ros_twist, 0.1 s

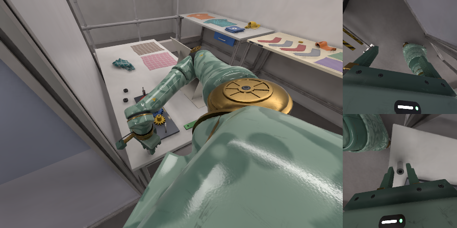R 299 -243 889, 0 0 -100, 99 -17 0, 34. L 409 389 1099, 0 -1 -100, 0 -100 1, 110. Base. Head -62 48. Camera 99 -70 1383, 31 -59 -74, -88 -47 0

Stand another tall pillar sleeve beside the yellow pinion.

right_twist: {linear: {x: 0.000, y: 0.000, z: 0.000}, angular: {x: 0.00, y: 0.00, z: 0.00}}
right_gripper: {position: 0.009}
left_twist: {linear: {x: 0.000, y: 0.000, z: 0.000}, angular: {x: 0.00, y: 0.00, z: 0.00}}
left_gripper: {position: 0.110}
cmd_vel: {linear: {x: 0.000, y: 0.000}, angular: {z: 0.00}}
head: {pan: 0.00, tilt: 0.00}
